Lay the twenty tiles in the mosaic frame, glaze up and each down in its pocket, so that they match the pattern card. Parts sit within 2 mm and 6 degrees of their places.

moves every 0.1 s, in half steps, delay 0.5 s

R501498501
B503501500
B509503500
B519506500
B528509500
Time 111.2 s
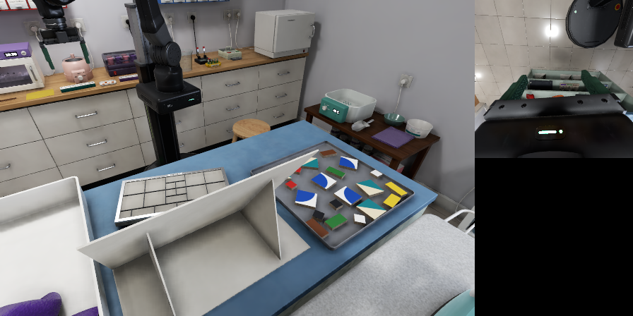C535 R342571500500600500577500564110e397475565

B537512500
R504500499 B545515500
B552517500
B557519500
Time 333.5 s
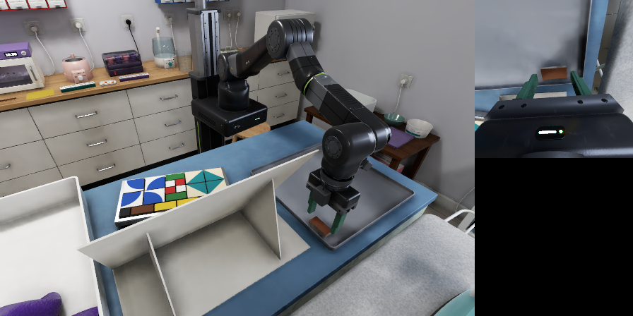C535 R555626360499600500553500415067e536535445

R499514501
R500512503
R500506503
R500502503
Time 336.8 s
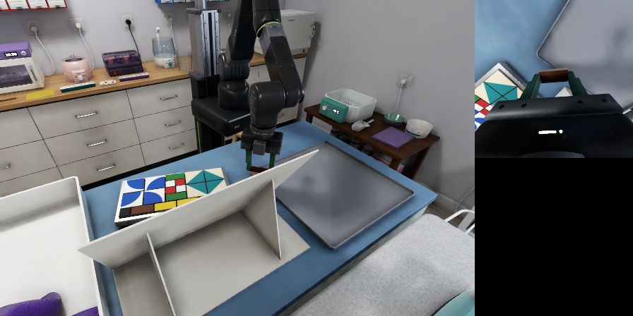C535 R512620402500600500598500479056e513496468

R433514442499470501500
R456512460499478501500
R476506478497488500500
R492500494497494500500
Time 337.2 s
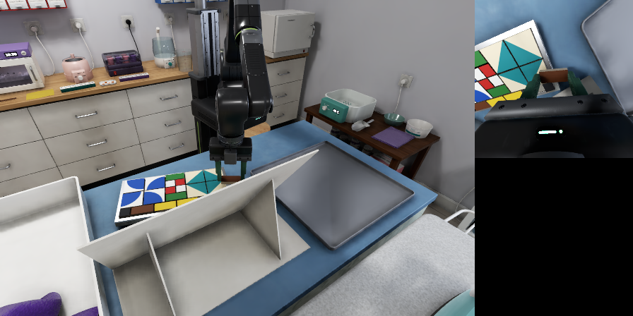C535 R494621392500600501600500503056e505500462

hold
hold
hold
R501502501500502500507
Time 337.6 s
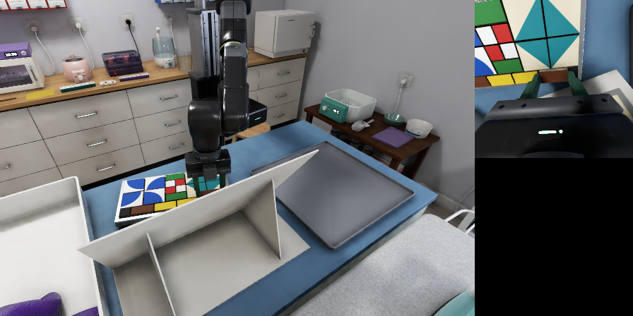C535 R482624381500600501598500522056e498509454

R501508501
R501510501
R501510501
R500506503
R500504503
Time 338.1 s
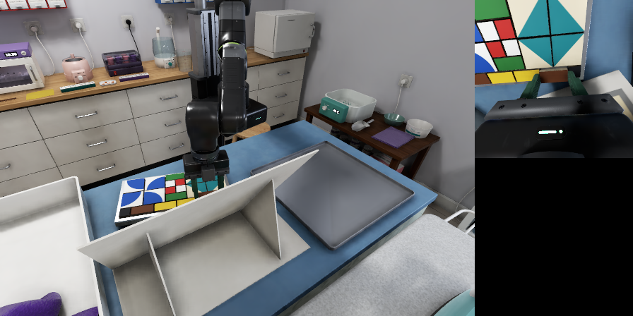C535 R481624380500600500597500524056e497509453

hold
hold
hold
R500498503500500500510
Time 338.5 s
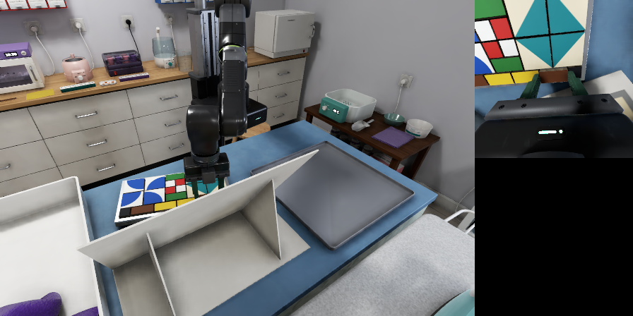C535 R481626380500600500597500523056e497511452

R500498503500500500505
hold
hold
hold
hold
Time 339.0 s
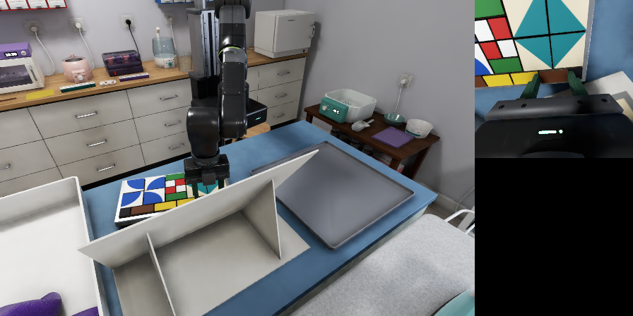C535 R481627380500600500597500523056e497511452

hold
hold
R500488503
R500474503500500500540
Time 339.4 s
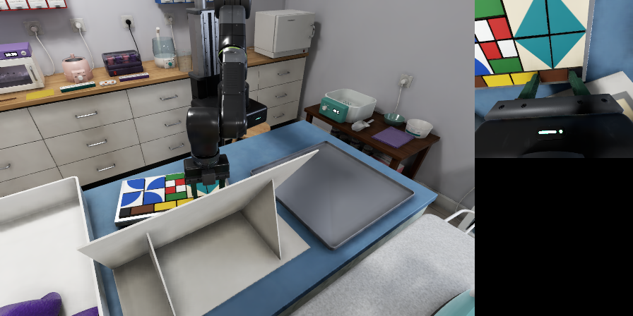C535 R481627380500600500597500523061e497511452

R500452503500500500540
R497434506500500500540
R484422512500500500540
R468420522500500500534
R451420533
R437420541
R430426545
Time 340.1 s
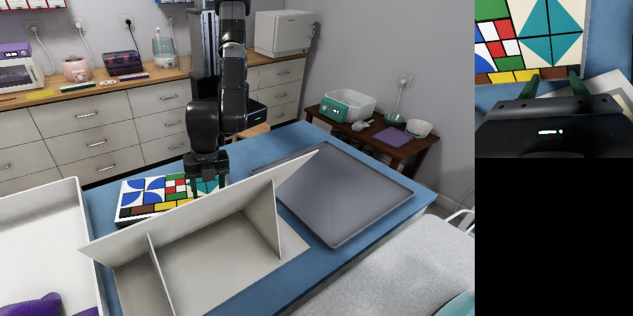C535 R481622380500600500597500523061e497509454

R428436547
R434460544
R443482538
R461494526
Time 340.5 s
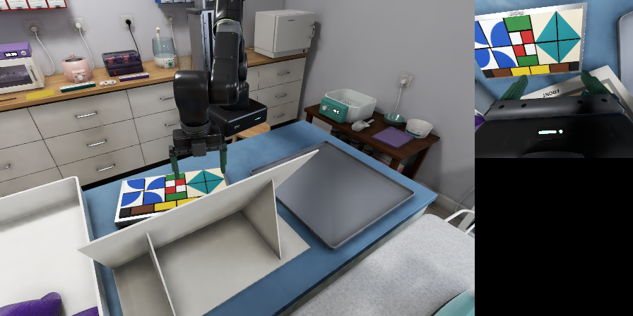C535 R475605384500600500597500523110e494500462

R480498517
hold
R499498504
hold
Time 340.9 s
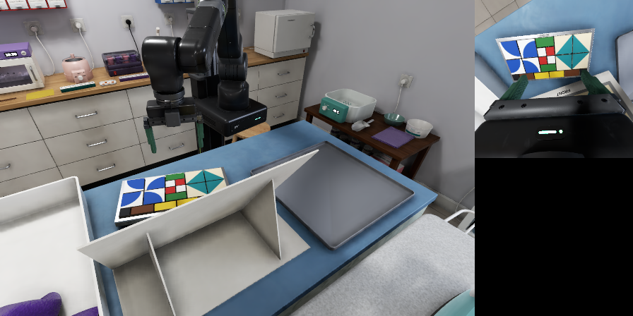C535 R459592394500600500597500523110e486492473

hold
hold
hold
hold
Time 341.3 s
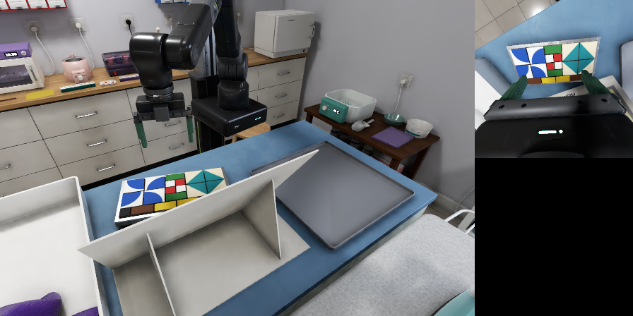C535 R454592397500600500597500523110e485491474

hold
hold
hold
hold
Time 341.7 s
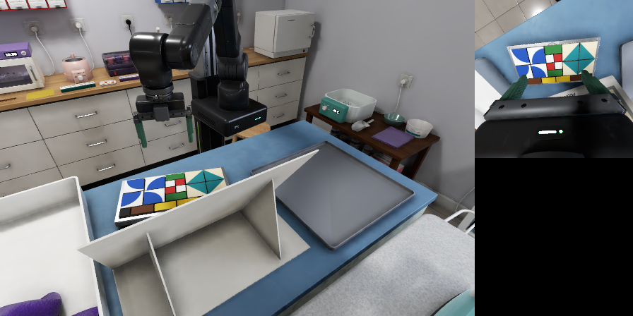C535 R454592397500600500597500523110e485491474

hold
hold
hold
hold
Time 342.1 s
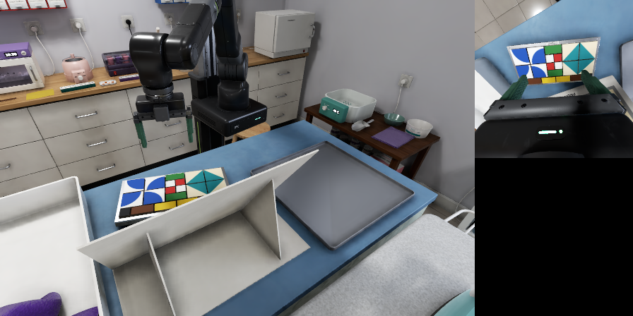C535 R454592397500600500597500523110e485491474

done
